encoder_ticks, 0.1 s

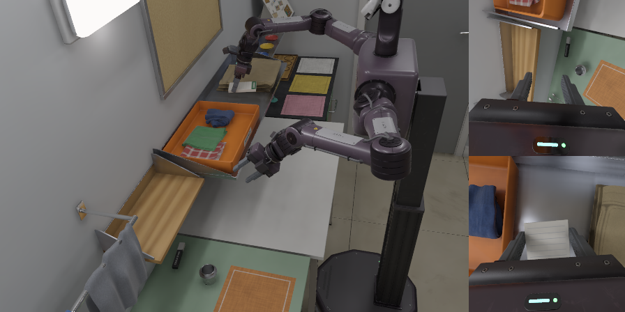R joints 103 37 -98 70 -72 2 112, 677 -228 455, 37 8 -93, 22 -98 0, 74. L joints 57 104 -63 138 -40 -30 31, 472 368 442, 76 9 -65, -64 -8 -76, 50. Torso joints 943. Base. Camera 117 1398 1324, 28 -75 -59, -95 -28 -8
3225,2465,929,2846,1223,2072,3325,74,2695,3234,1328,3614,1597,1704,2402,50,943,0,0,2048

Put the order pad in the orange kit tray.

3226,2464,931,2852,1223,2080,3305,69,2695,3235,1327,3614,1597,1704,2401,50,943,0,0,2048
